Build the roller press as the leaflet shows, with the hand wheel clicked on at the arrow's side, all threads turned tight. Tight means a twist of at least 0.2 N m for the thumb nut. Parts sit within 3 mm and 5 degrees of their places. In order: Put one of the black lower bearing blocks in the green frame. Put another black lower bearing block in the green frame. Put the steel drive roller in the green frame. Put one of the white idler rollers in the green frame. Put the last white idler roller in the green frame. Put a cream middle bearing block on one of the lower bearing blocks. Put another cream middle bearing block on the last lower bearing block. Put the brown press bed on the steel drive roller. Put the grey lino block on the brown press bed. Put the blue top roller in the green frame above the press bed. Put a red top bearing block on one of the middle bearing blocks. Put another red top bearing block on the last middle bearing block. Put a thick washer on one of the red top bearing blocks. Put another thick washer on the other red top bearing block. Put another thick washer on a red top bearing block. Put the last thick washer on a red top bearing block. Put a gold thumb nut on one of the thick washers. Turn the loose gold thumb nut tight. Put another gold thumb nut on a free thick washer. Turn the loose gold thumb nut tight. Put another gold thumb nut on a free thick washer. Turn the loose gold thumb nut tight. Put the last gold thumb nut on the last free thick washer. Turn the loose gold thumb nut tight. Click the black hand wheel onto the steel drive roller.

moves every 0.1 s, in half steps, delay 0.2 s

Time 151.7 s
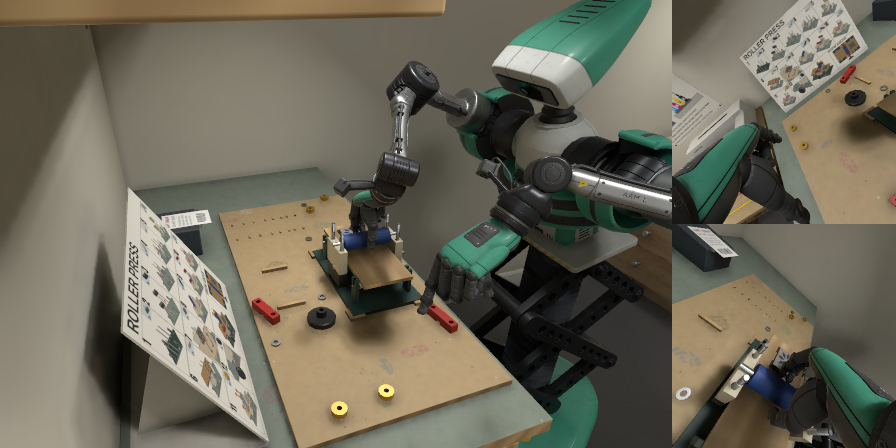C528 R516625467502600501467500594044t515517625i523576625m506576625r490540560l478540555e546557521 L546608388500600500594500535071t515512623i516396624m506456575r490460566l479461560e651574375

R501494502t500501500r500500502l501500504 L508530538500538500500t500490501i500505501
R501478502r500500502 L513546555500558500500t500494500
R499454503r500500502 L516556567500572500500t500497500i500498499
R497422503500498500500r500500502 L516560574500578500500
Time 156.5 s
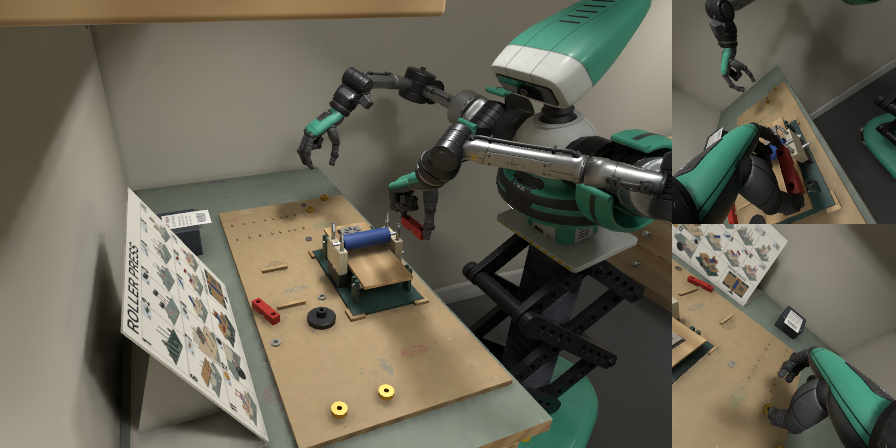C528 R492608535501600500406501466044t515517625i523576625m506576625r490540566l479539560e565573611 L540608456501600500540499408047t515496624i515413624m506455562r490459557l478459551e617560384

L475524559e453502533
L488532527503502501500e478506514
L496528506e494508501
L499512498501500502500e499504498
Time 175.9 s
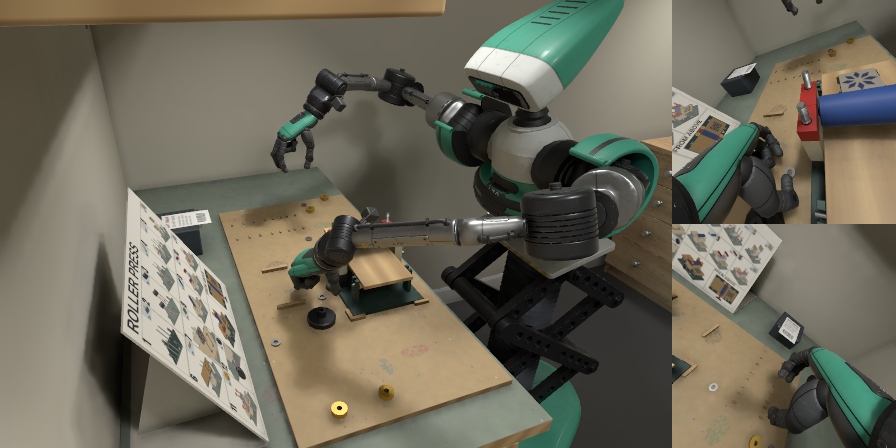C528 R475608529501600500406501466044t515517625i523576625m506576625r490540566l479539560e548574605 L494644445516597518577500436013t517474605i518434606m506456573r490460565l479461558e578575389

hold
hold
L501514502
L501526502500498500500
L500532500
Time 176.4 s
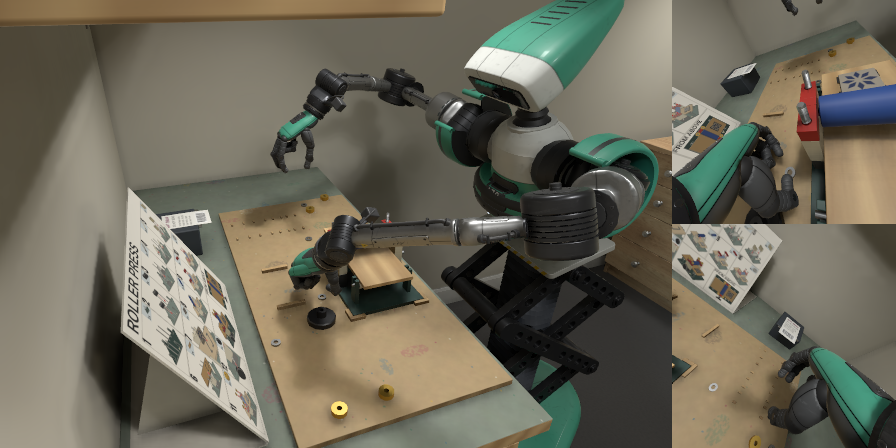C528 R475608529501600500406501466044t515517625i523576625m506576625r490540566l479539560e548574605 L494644445516597518577500436016t517475607i517432608m506456575r490460566l479461560e578575389

L500526500
L500516500
hold
hold
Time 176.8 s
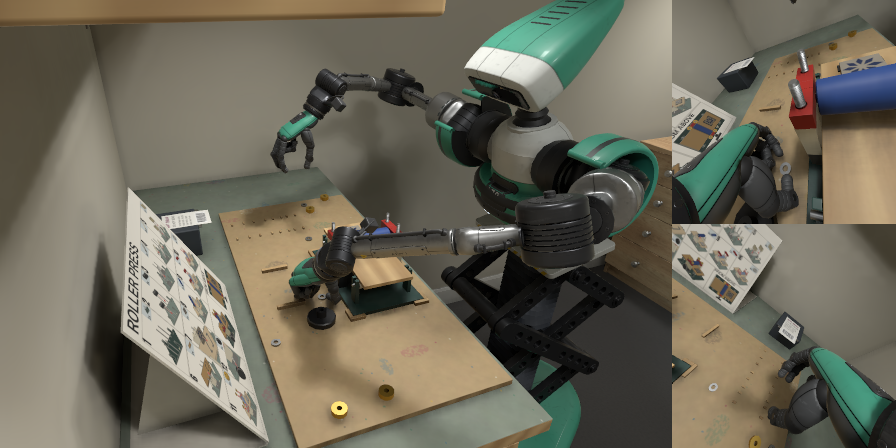C528 R475608529501600500406501466044t515517625i523576625m506576625r490540566l479539560e548574605 L494650445516597518577499436016t517475607i517432608m506456575r490460566l479461560e577578389

hold
L503500501
L503502501
Lt501495499i501505500
L500502500
Li501505500
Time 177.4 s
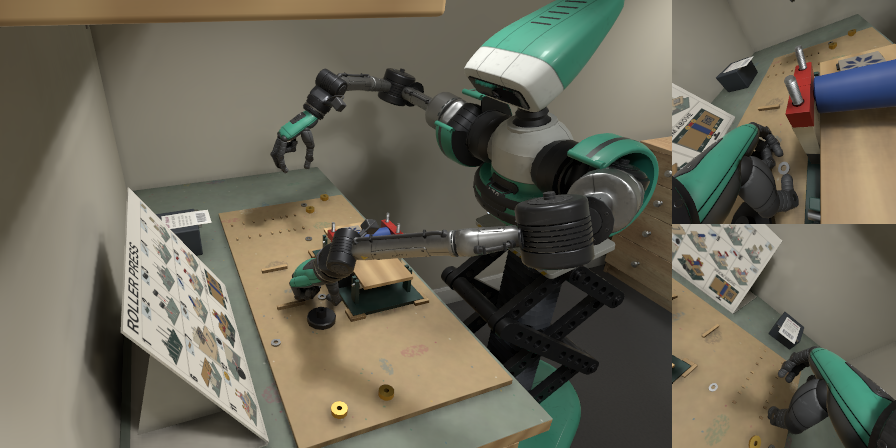C528 R475608529501600500406501466044t515517625i523576625m506576625r490540566l479539560e548574605 L494651446516597518577499436016t517475607i517432608m506456575r490460566l479461560e577578389

Lt500498500i500505500
Lt500499500i500505500
Lt500498500i500505500
Lt500497500i500505500
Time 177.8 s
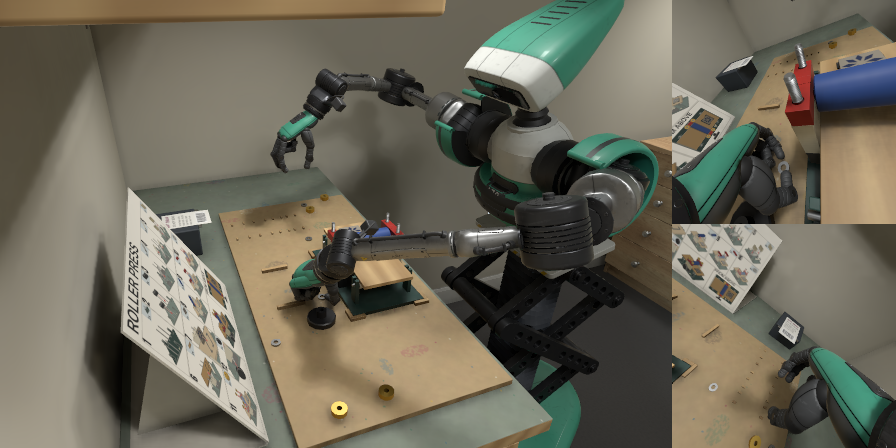C528 R475608529501600500406501466044t515517625i523576625m506576625r490540566l479539560e548574605 L494651446516597518577499436008t518470606i518437608m506456575r490460566l479461560e577578389

Lt500496500i501505500
Lt500499499i500502498m500500499l500500499
L502502499t501497498i501504497m500500497r500500498l500500498
L503504501t501494496i501506495r500500497l501500497
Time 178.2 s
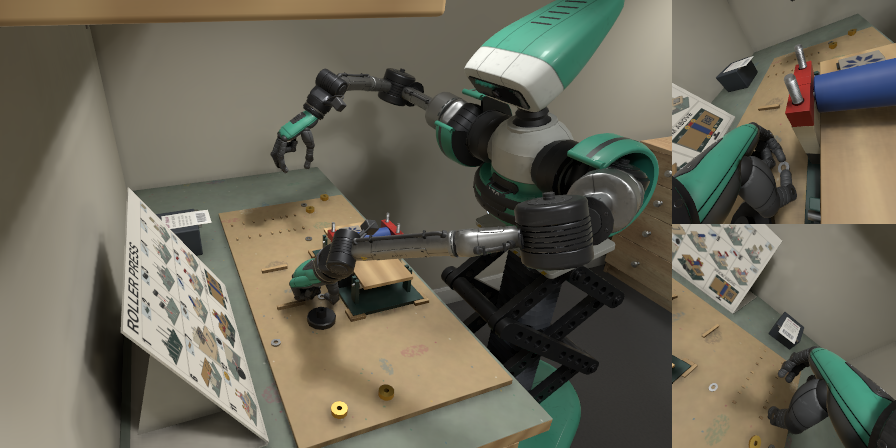C528 R475608529501600500406501466044t515517625i523576625m506576625r490540566l479539560e548574605 L494651446516597518577500436005t517469607i518441609m506456575r490460566l479461560e577578389

Lm500500497r500500497
L501504502t500495497m500500497r500500497l501499497
Lm500500497r500500497
Lm500500497r500500497l500500498
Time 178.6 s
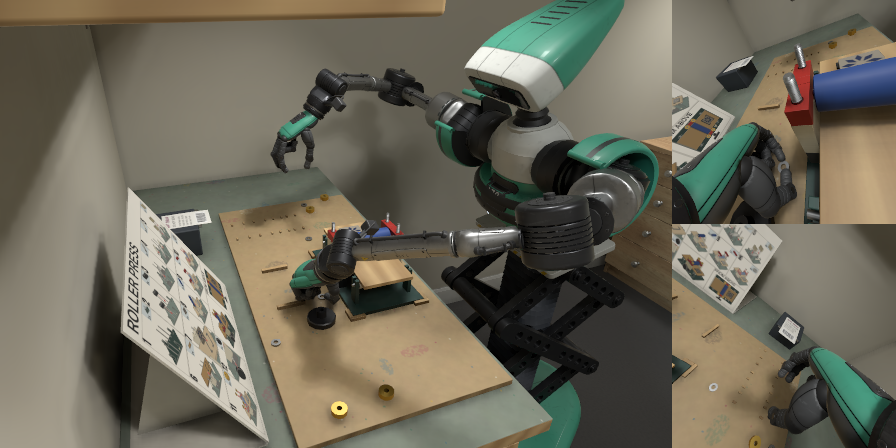C528 R475608529501600500406501466044t515517625i523576625m506576625r490540566l479539560e548574605 L494651445516597518577500437004t518468606i518440608m506456572r490460563l479461557e577578389

Lm500500497r500500497l500500498
hold
Lm500500497r500499497l500499498
hold
Lm500500497l500499498
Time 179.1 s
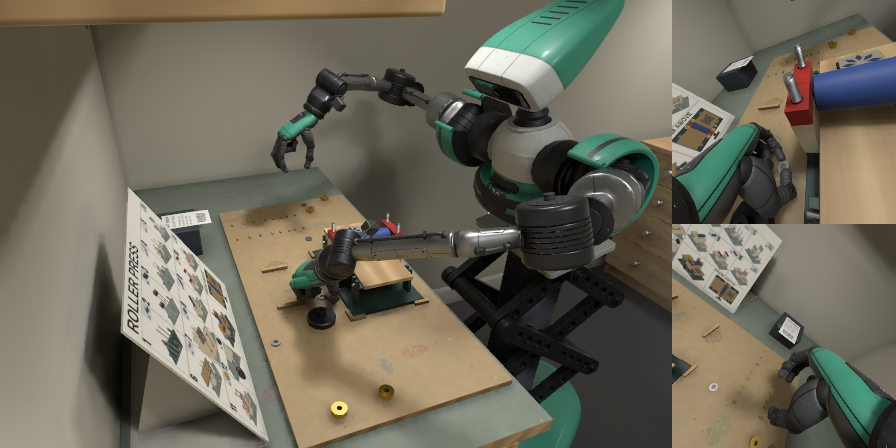C528 R475608529501600500406501466044t515517625i523576625m506576625r490540566l479539560e548574605 L494651445516597518577500437004t518468606i518440608m506456566r490460559l479460553e577578389

hold
L501498502m500499498r500499499l500499499
L501492502
L500484500
L500478500r499499499
L500476500
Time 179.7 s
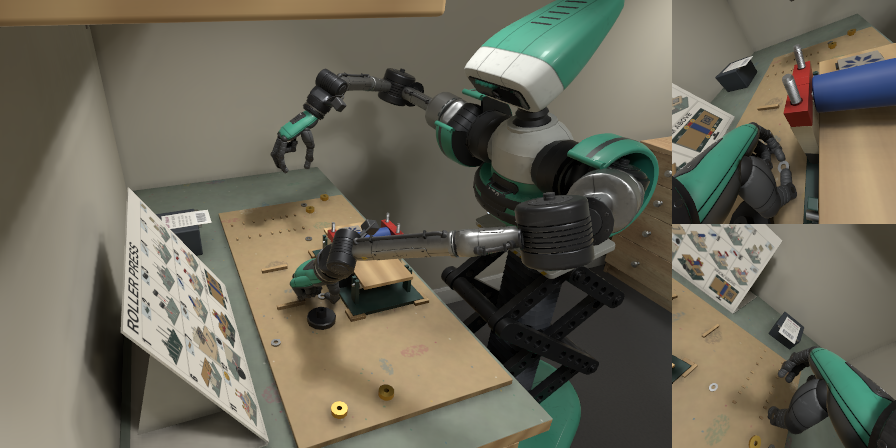C528 R475608529501600500406501466044t515517625i523576625m506576625r490540566l479539560e548574605 L494651446516597518577499436005t518468607i518440608m506455563r490459557l478459551e577578389

L500474500
L500456500
L500426500e511462500
L506400504e515448500
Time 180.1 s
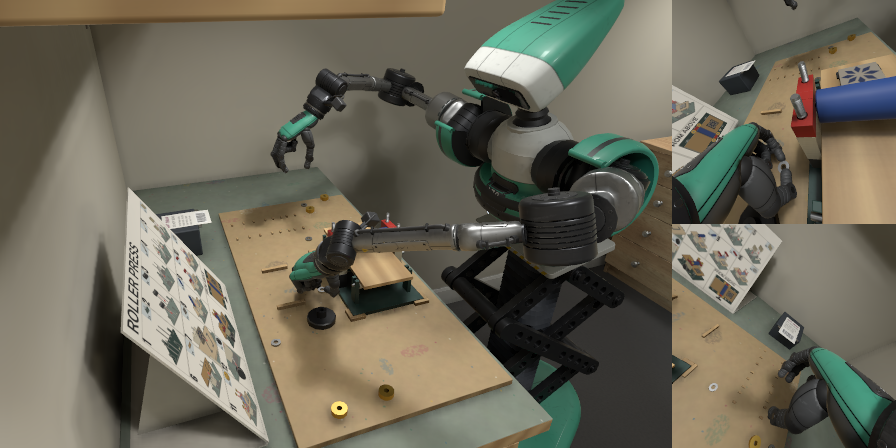C528 R475608529501600500406501466044t515517625i523576625m506576625r490540566l479539560e548574605 L494647446516597518577500436005t518468607i518440608m506455563r490458556l478458551e578576389

L516388513e523446497
Re500502500 L535396526e528446495
L553406543e538442492
L553440543502500499500e528460495
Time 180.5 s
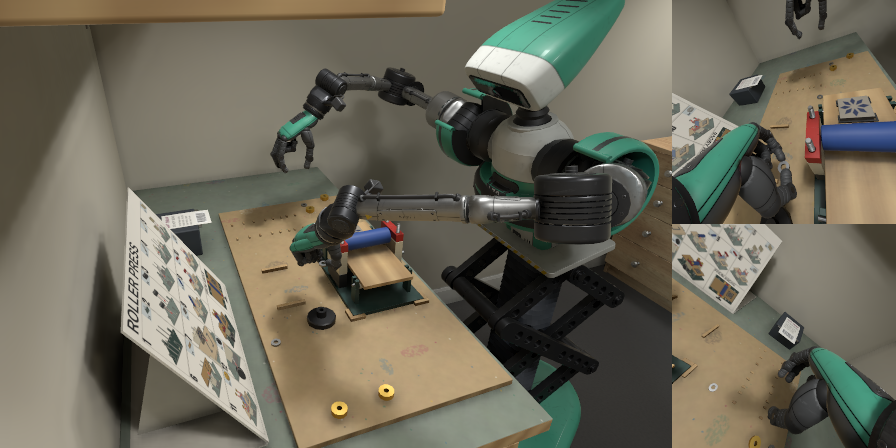C528 R475608529501600500406501466044t515517625i523576625m506576625r490540566l479539560e548573605 L495628447515597518577500437005t518468607i518440608m506455563r489458556l478458551e581567389

L531478528e516484496
L511506511e502498499
L501510502
hold
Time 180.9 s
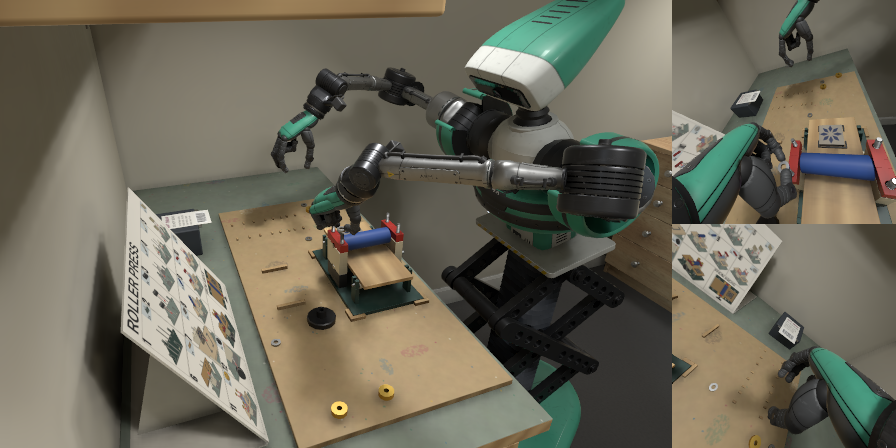C528 R475608529501600500406501466044t515517625i523576625m506576625r490540566l479539560e548573605 L504615454515597519577500437005t518468607i518440608m506455563r489458556l478458551e587559387

hold
L502498499
hold
hold
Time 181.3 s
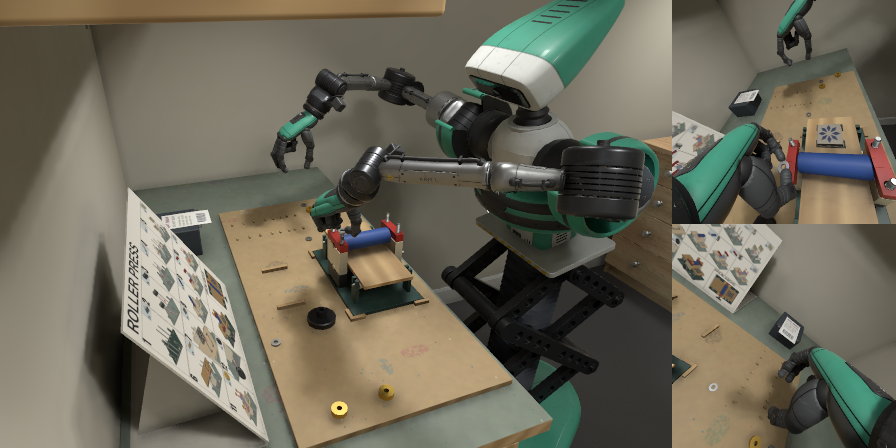C528 R475608529501600500406501466044t515517625i523576625m506576625r490540566l479539560e548573605 L504616455515597519577500437005t518468607i518441608m506455563r489458556l478458551e586559388

L499500498500502500500
hold
hold
hold
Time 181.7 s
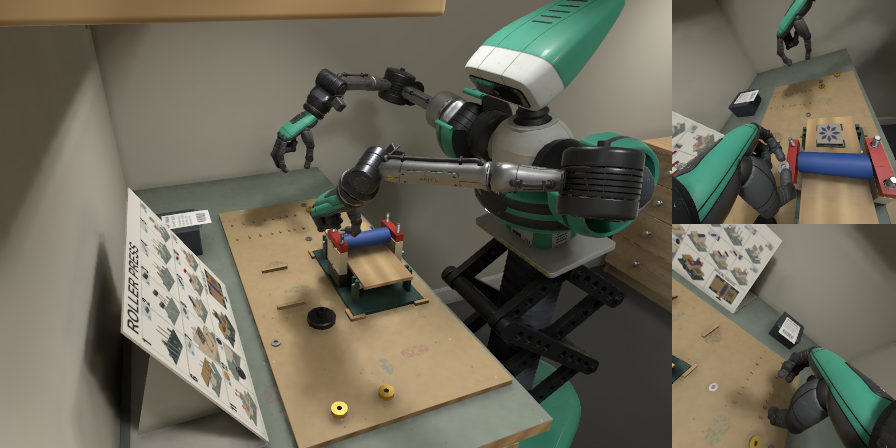C528 R475608529501600500406501466044t515517625i523576625m506576625r490540566l479539560e548573605 L504616454516597519577500436005t518468607i518440608m506455563r489458556l478458551e587559387

hold
L500500500498498501500
L500502500
L499502498
hold
L501502497
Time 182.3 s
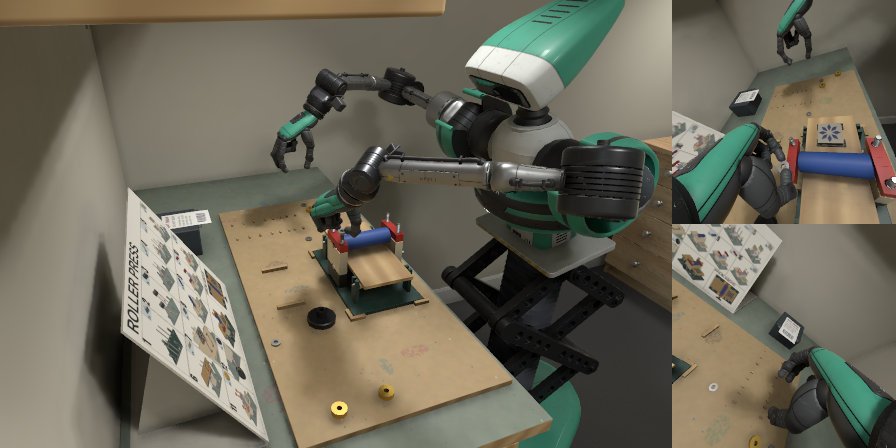C528 R475608529501600500406501466044t515517625i523576625m506576625r490540566l479539560e548573605 L504617454515597518577500437005t518468607i518441608m506455563r489458556l478458551e587559388

L504502500
hold
L502498504
Lt498495497r500499500
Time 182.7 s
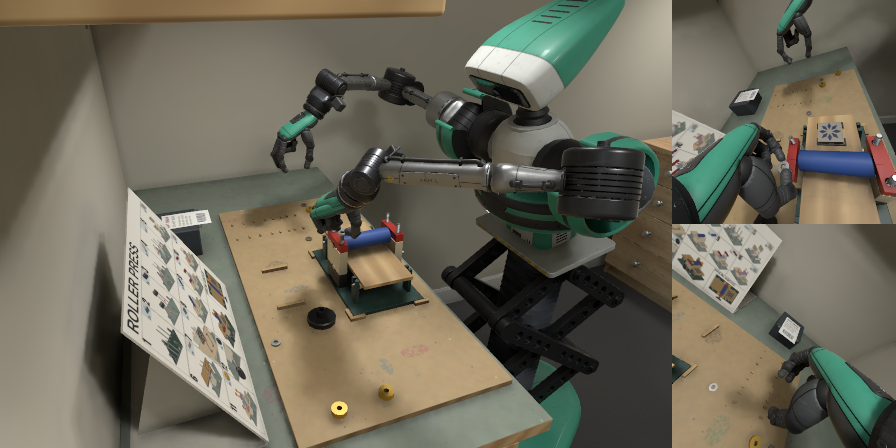C528 R475608529501600500406501466044t515517625i523576625m506576625r490540566l479539560e548573605 L504617454515597518577500437005t518468607i518440608m506455563r489458556l478458551e587559387

L499500503
L498502501
L497502499
L498500496
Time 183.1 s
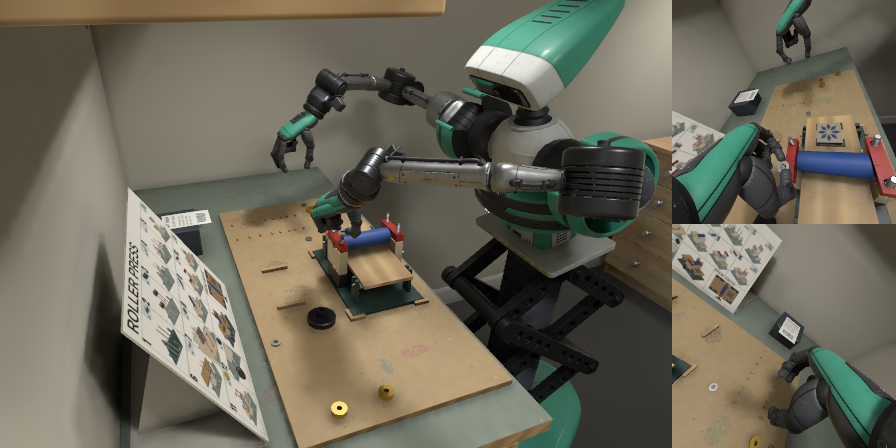C528 R475608529501600500406501466044t515517625i523576625m506576625r490540566l479539560e548573605 L505617455515597518577500437005t517468607i518440608m506455563r490457556l478458551e587559387

hold
L501500497
L504500498
L504500500
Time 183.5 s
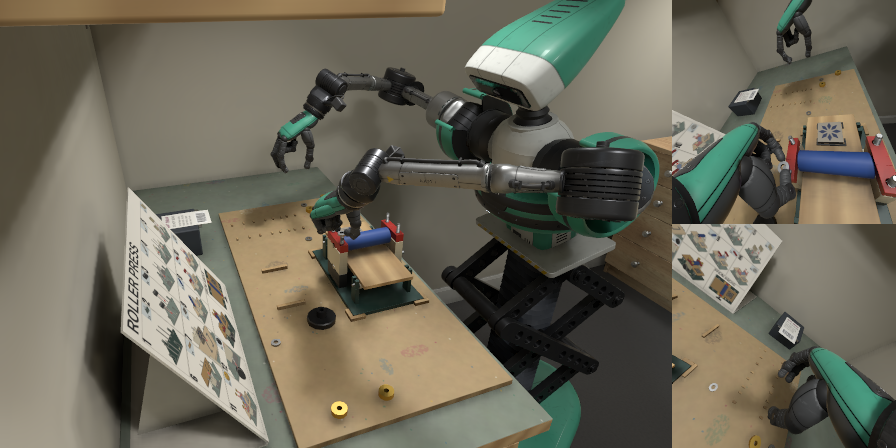C528 R475608529501600500406501466044t515517625i523576625m506576625r490540566l479539560e548573605 L504617454515597518577500437005t517468607i518440608m506455563r490457556l478458551e586559387

L502500504
hold
L498502501
hold
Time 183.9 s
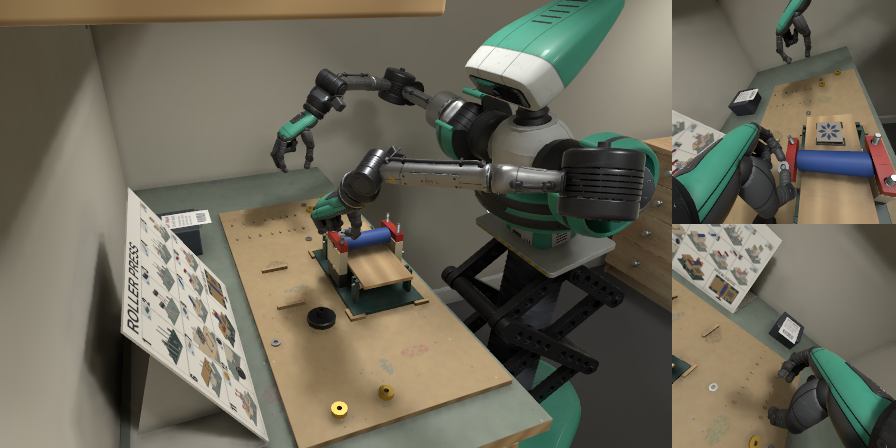C528 R475608529501600500406501466044t515517625i523576625m506576625r490540566l479539560e548573605 L505618454515597518577500437005t517468607i518440608m506455563r490457556l478458551e587559387

hold
hold
L502500499
L502504499
L500508500
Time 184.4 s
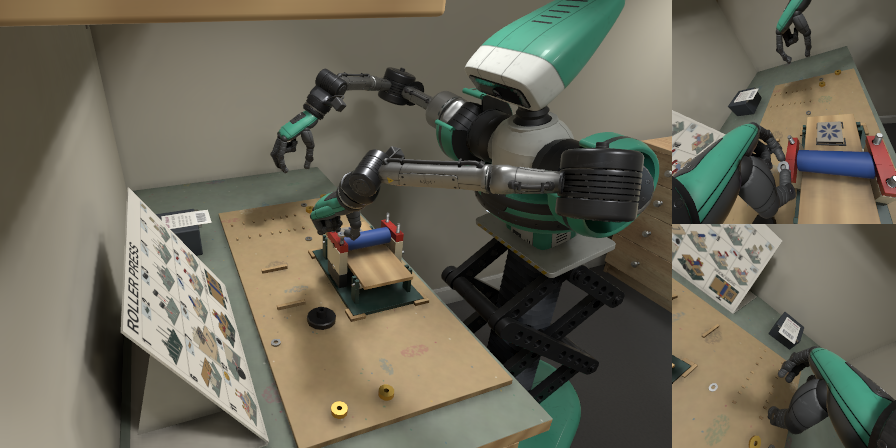C528 R475608529501600500406501466044t515517625i523576625m506576625r490540566l479539560e548573605 L504618454515597518577500437005t517468607i518440608m506455563r490457556l478458551e586560387

L500510500
L500510500
L502510499
L502510499
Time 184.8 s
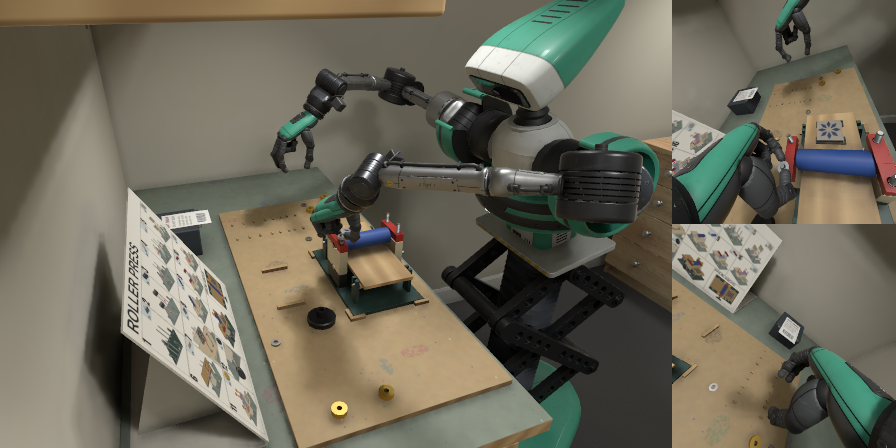C528 R475608529501600500406501466044t515517625i523576625m506576625r490540566l479539560e548573605 L504619454515597518577500437005t517468607i518440608m506455563r490457556l478458551e586560387

L500508500
L500506500t501495496i501507497
L500506500
hold
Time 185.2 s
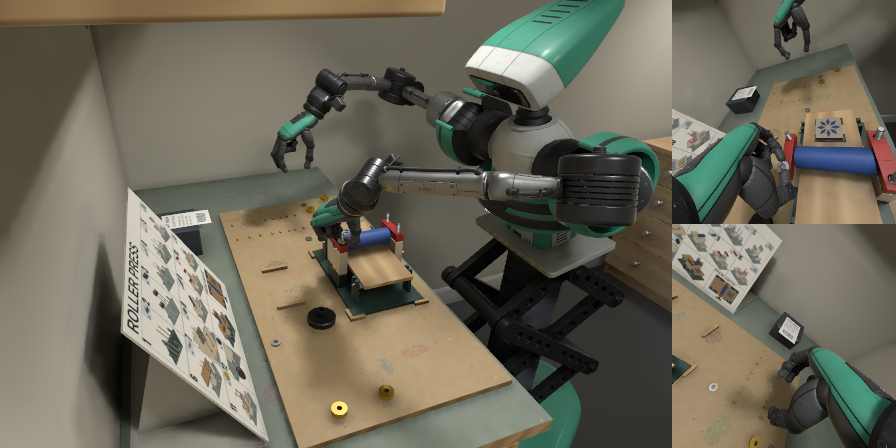C528 R475608529501600500406501466044t515517625i523576625m506576625r490540566l479539560e548573605 L504622454515597518577500437005t517468607i518440608m506455563r490457556l478458551e586561387

hold
hold
Lt500498498i501504498
Lt499500500i500501500
